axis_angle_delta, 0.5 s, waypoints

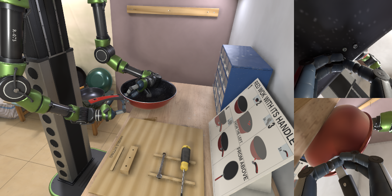R 295 39 941, 50 77 40, -81 24 54, 0, tips 0 -7 130, 12 2 129, -12 8 132. L 297 43 951, -55 -75 -37, 30 -59 75, 0, tips 0 8 129, 12 -8 131, -12 -5 129. Base. Camera 699 -741 1439, -29 82 -49, 94 34 2

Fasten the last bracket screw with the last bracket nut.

right position: 0.0 0.0 0.1; rotation: -0.15 -0.07 -0.99 0.1; thumb: 0.0 0.8 -0.5; index: 0.0 -0.1 -0.1; middle: 0.0 -1.0 -0.6
left position: 0.3 0.1 0.3; rotation: 0.51 0.73 0.47 27.7; gripper: 0.7; thumb: 0.0 0.4 0.0; index: 0.0 -0.4 0.0; middle: 0.0 -0.6 0.1
base: 0.0 0.0 0.0
